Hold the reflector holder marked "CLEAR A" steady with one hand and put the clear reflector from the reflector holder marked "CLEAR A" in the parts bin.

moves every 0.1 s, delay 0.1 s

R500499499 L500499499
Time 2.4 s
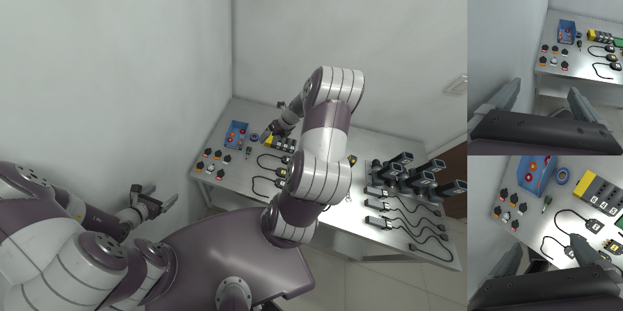C557 R544656375473595513590521537094e547552320 L430664313524564573594503466094e415559270

R495502499502492499500 L502501502
R488506499506479498500 L505504507
R482510499510467497500 L508508512500501500500
R479512499512460496500 L510510515500501500495
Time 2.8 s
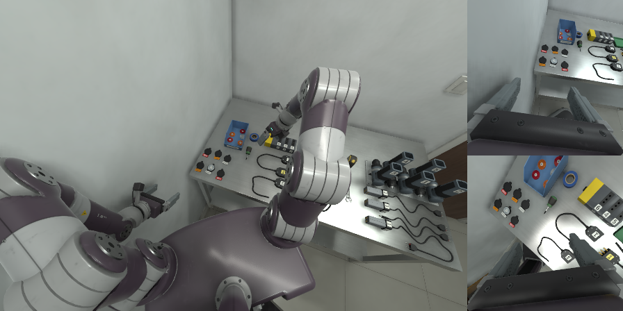C557 R539659375472595513577514562094e545554321 L432666316525564573594503465094e417561273

R478513498513458496500 L511511517
R478513498513457496496e495505502 L512511519501501500493e514513515
R478513498513457496500 L512512519
R478514499514457496496 L512513519501501500495
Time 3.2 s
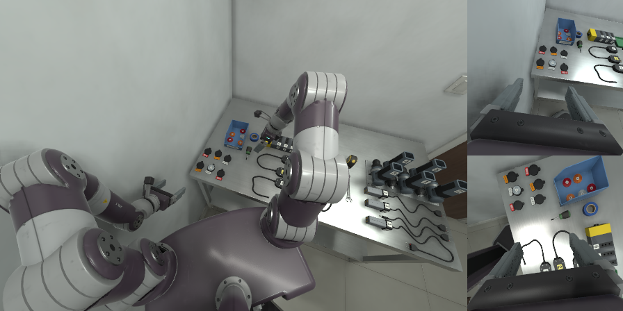C557 R530664374471595513526495596090e541556323 L437671324526564573593503464085e422565280

R478514499514457497500 L512513518
R478514498514457497500 L512513518500501499496
R479514498515457496500 L512513518
R480515498516457496496 L512514518500501500495
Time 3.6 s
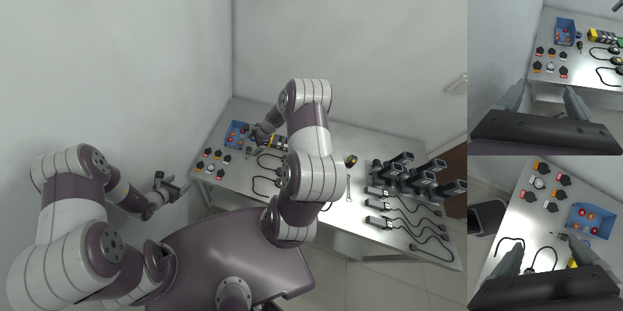C557 R519671374468594513456473586084e537562324 L443678334528563572593502463071e427572288

R480515498516458496500 L512515518501501500500
R480515499516458495500 L511515518501501500496
R480515499516458495500 L511515517
R480516498516458495497 L511515517500501500495
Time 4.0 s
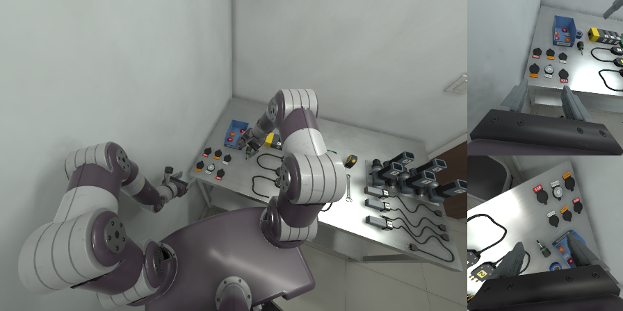C557 R511678374467593514414464537081e533569324 L448684342529563572592502461062e431579295

R481516498516458495500 L511516517
R481516498517458495500 L511516517
R482516499517458495500 L511517517501501499500
R482517499517458494500 L511517517
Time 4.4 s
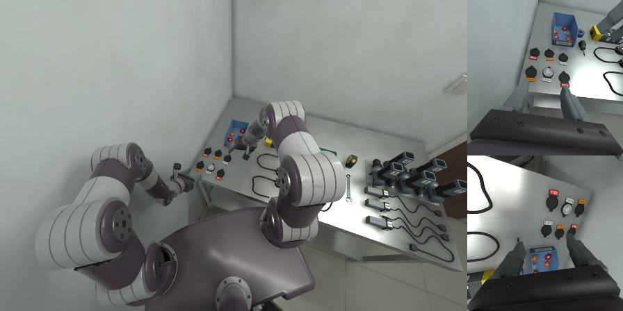C557 R504685374465592515407469479081e529577323 L452691349530562572592502460062e435586300

R482517499517459494500 L510517516
R483517499518459494500 L510516516500501500500
R483518498518459493500 L509516514
R483518498518459493500 L508515513
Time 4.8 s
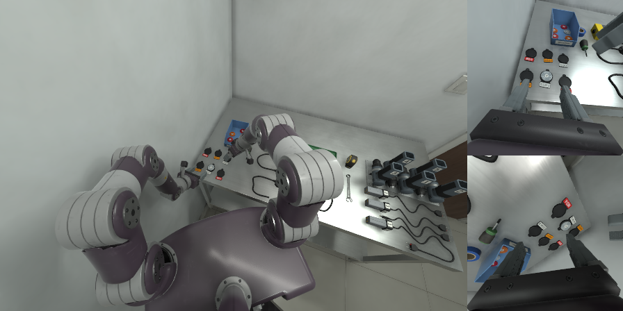C557 R496693374465592517436489424081e525586321 L456698356531562572591501459062e439594305

R484517498517460493500e490514505 L507513512501501500500
R485517499516462493500 L506512510
R487515500515467494500e491511506 L505511508
R490512499512474495500 L505509507
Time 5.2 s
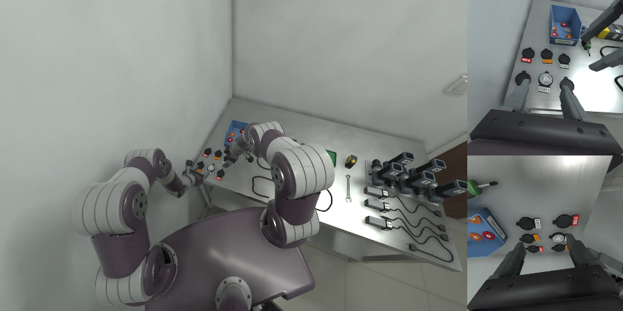C557 R490701374464591519485514402081e522593323 L459705361532562572591501458062e441601307

R494506499508483497500 L503505504
L501502500
hold
R500499499 L500499499e500506479
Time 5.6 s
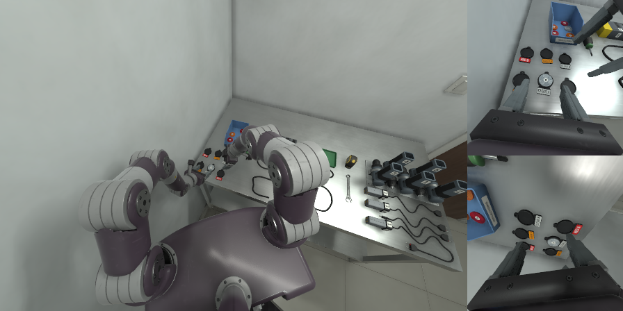C557 R488703374464591520501521402081e521595322 L460706362532561572591501458062e442603308

hold
hold
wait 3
R500498498 L500498498
hold
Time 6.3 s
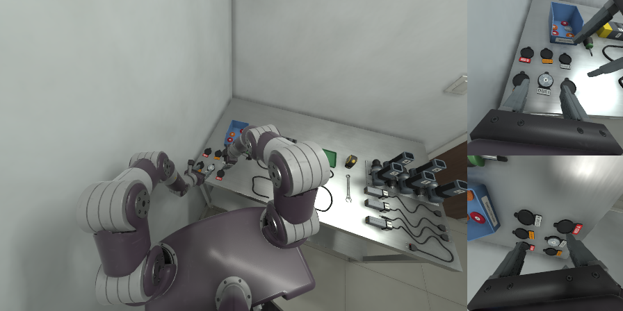C557 R488703374464591520500521402081e521595322 L460706362532561572591501458062e442603307

hold
hold
R500500499500498499497 L501500501500500500487
R495503500501491496500 L504506506
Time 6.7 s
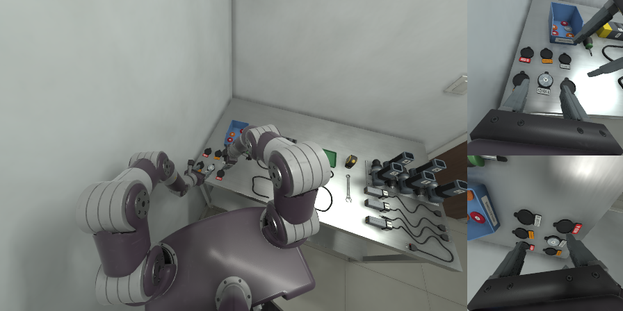C557 R488703374464591520500521402081e521595323 L460706362532561572591501458059e442603307

R489506500501484493490 L507514511
R486508501500478491500 L507519511
R485508501500476490491 L504521507500499500500
R485509501501475489500 L502520502
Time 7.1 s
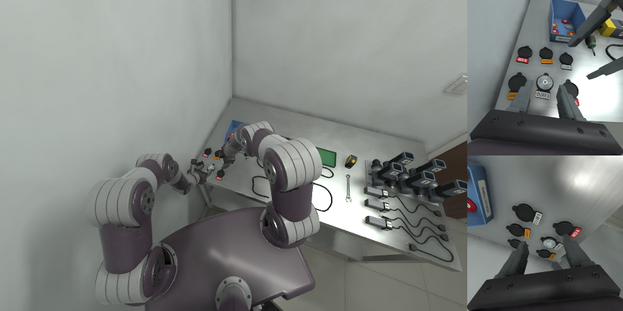C557 R483707374471595510532519407060e514597328 L463714367532562572591501459049e444611308

R486509500501475489491 L501516500
R486509500501475489500 L500512499
R486509500501475490492 L500508499500500500496
R487509501501476490500e489509503 L500504499e500508487
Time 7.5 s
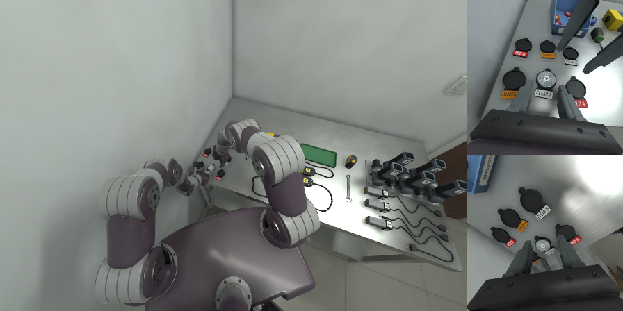C557 R477710375483598503562513423043e506602332 L463719367532562572591501459049e445617309

R488509501501476490500 L500500499500500500485
R489509500500478490500
R489508500500481492500
R489510500501488495500
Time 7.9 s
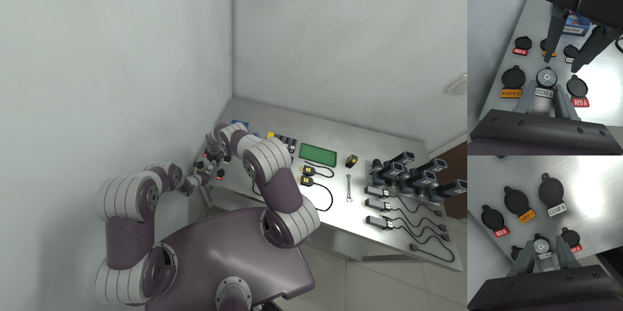C557 R472714376497600500586502448043e498608333 L463719367532562572591501459037e445617306

R489510500501494498500
R493507500 L501499499500500500490
hold
hold
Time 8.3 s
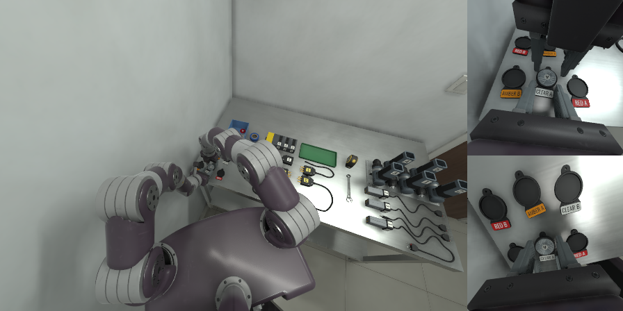C557 R469717376500600500590500456043e496612333 L463719367532562572591501459037e445617306

hold
R497501495500501500500
R494503493500502500500
R495505493
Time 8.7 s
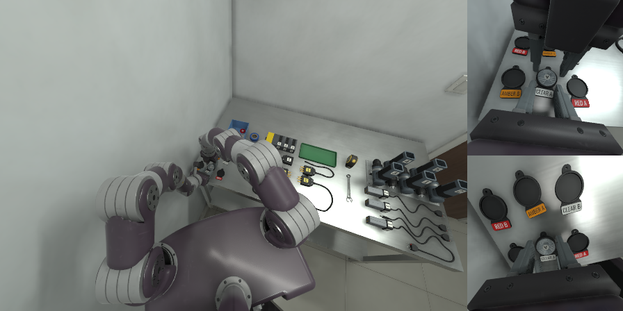C557 R467718375500600500589500455043e495613332 L463719367532562572591501459037e445617306

R498505496
R500505498
R500505499
R500504499
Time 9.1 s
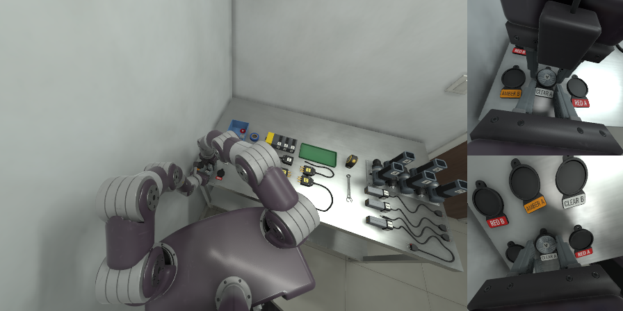C557 R467720374500600500589500454043e495615332 L463719367532562572591501459037e445617306

R500503499 L500499499
R500503499500500500489
hold
L501499499500500500500
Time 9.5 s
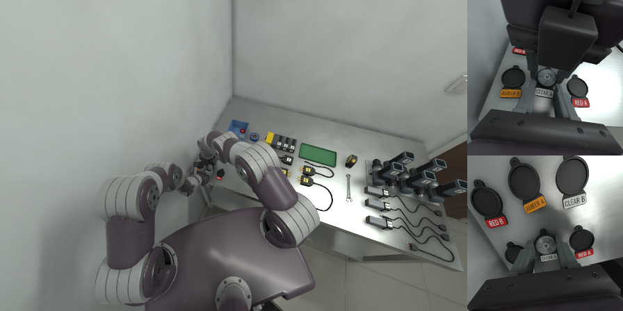C557 R467721374500600500589500454039e494615333 L463719368531562572591501459037e445618306

hold
R500501499
R500498499500500500490
R501492499
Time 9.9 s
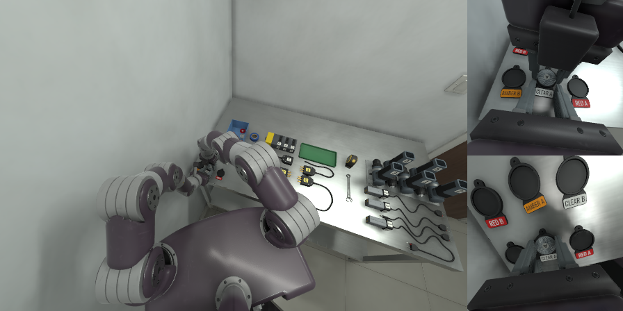C557 R467721374500600500589500454039e495615333 L463719367531562572591501460037e445617306

R501485500
R501482500
R502482502
R502486502 L500499499
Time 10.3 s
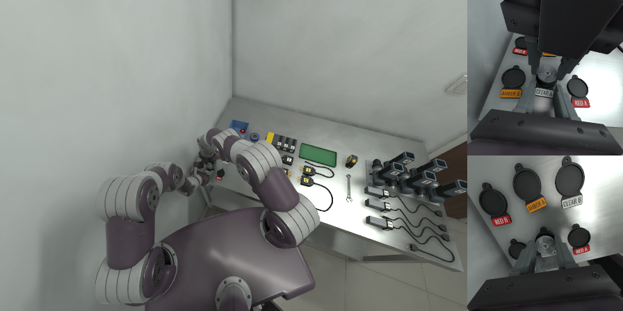C557 R467715374500600500589500454039e495609332 L463719367532562572591501459037e445617306

R501492501 L500499499
hold
hold
R507488509502500500500
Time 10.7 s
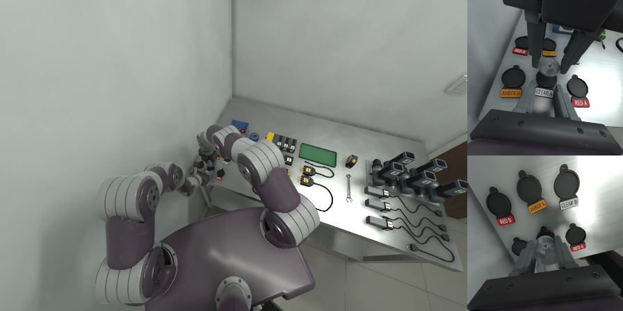C557 R467712375500600500589500454039e495608332 L463719367531562572591501459037e445617306

R514477520505500500500
R519474527511500499500
R522478528517500497500
R522481529521500496500
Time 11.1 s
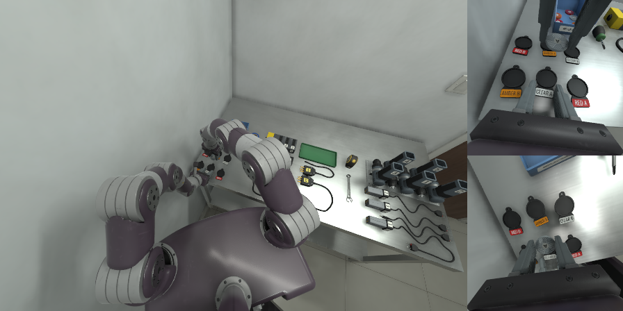C557 R476702387502598518589507455039e500600332 L463719367532562572591501459037e445617305

R522484530521500497500
R525486533517500498500
R529489538513500498500
R531494541
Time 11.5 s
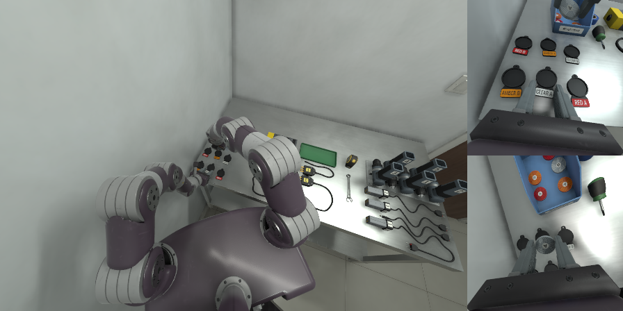C557 R485698400505592538589513457039e505597332 L463719367531562572591501459037e445617306

R532500541502501498500
R530511539499501496500
R527521534498501495500
R520528526498501496500
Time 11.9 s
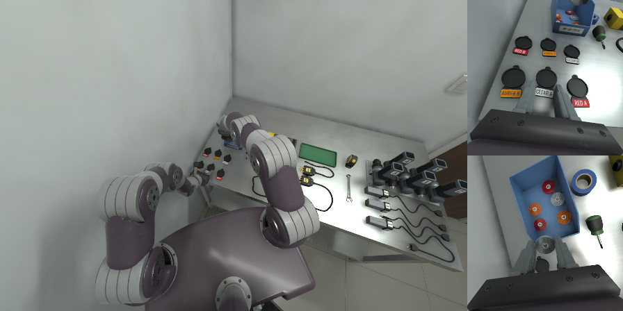C557 R499703417510593536589507456039e510607342 L463719367531562572591501459037e445617305

R514531518499501497500
R509530511
R505526506
R502520503
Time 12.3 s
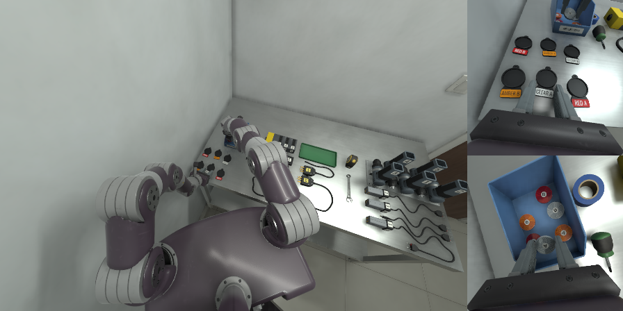C557 R502714422512593535589505455039e512623345 L463719367531562572591501459037e445617305

R501514502
R500507500e502518495
Re501511495
R500500498
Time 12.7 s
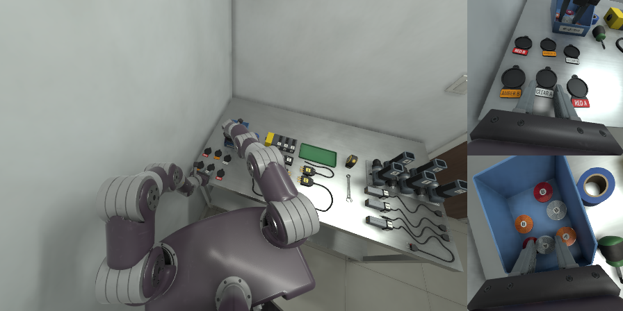C557 R502719423512593535589505455039e513630344 L463720367531562572591501459037e445618305

hold
hold
hold
R500499499500500500510
R500499499500500500507
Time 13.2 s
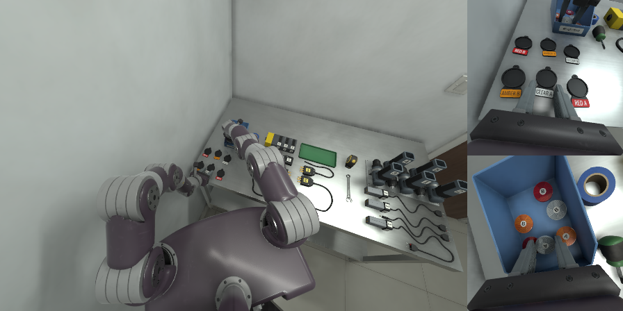C557 R502719423512593535589506455048e513631344 L463720367531562572591501459037e445618305

hold
hold
R500497498 L500499499500500500513
R499486496
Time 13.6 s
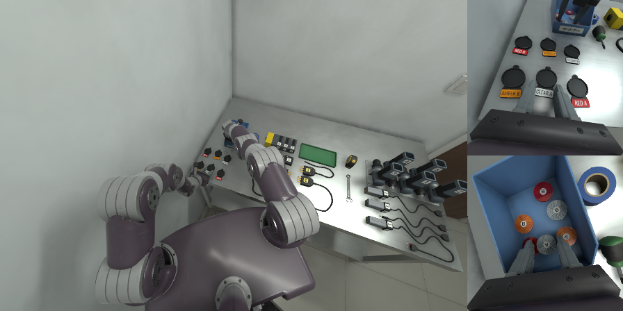C557 R502719423512593535589505455046e513631344 L463720367531562572591501459039e445618305

R499474493
R498462490
R498455487501500500500 L500496498
R498452486502500500500 L498485495499500501500
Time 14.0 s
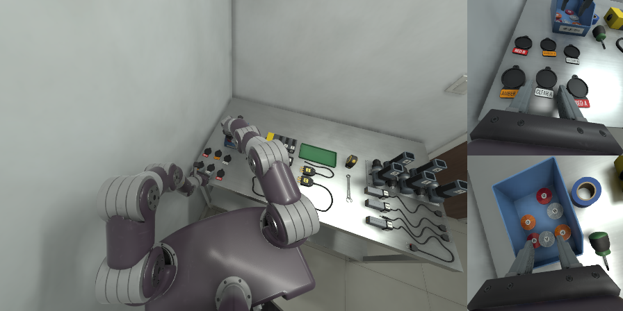C557 R501705419512592537589506455046e512613342 L463719367531562572591501459050e445617305

R499454485502500499539 L496474492496500502519
R500460484502500499500 L494465489491500505500
R500468486502500500500 L493460485487500507525
R500481491501500500500 L492461482486500506500
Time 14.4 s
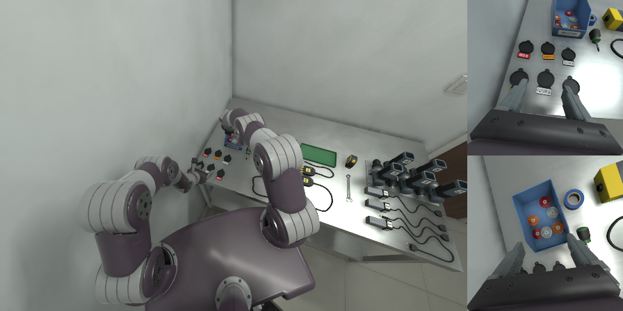C557 R501688414512590541589508456085e513596337 L460704361526573563591502459080e445599303

R500492496 L492467484489500505500
L495480490494500503500
hold
hold
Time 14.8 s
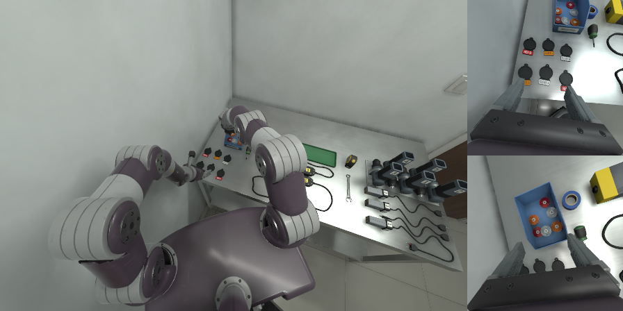C557 R501687413512591541589508456085e513595336 L459697358524578557591502459080e445587301

hold
hold
hold
hold
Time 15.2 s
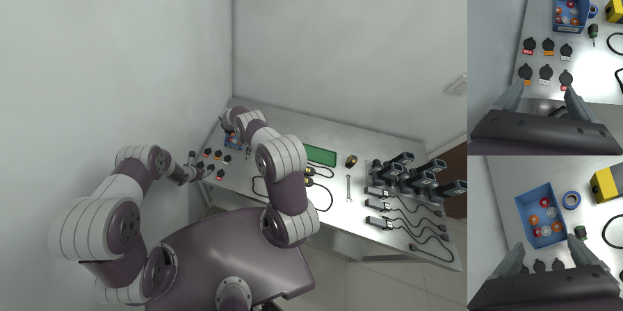C557 R501687413512591541589508456085e513595336 L459697358524579557591502459080e445587301

hold
hold
hold
hold
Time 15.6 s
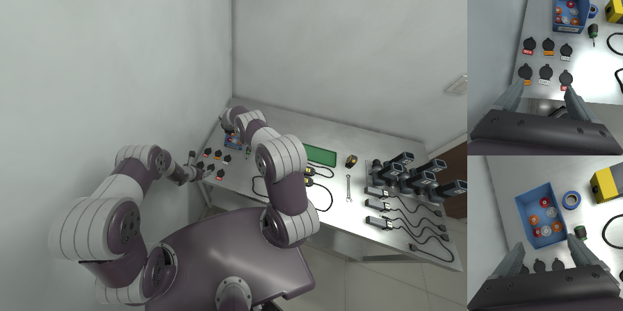C557 R501687413512591541589508456085e513595336 L459697358524579557591502459080e445587301

done
